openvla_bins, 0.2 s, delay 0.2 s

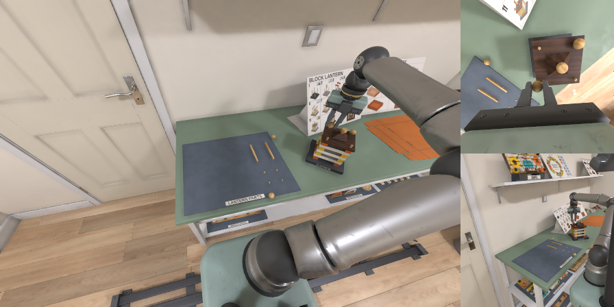R 407 -119 615, 0 66 76, 87 37 -32, 22. Base. Camera 588, 0 -66 -75

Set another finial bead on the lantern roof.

135 128 141 128 128 128 0 128 128 128
